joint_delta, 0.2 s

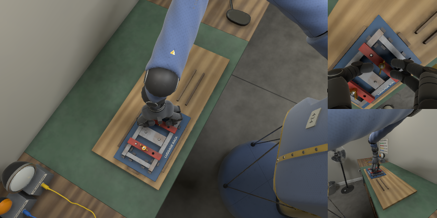R joints 116 17 -111 116 -68 17 -22, 630 40 56, 0 0 -100, -87 -50 0, 39, tips 0 -32 158, 15 30 160, -15 30 160. Torso joints 545. Base. Camera 470 321 992, 16 -33 -93, -95 -32 -5

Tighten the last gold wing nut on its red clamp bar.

R496500504499496498539490t500505500i500496500m500496500 B500500500
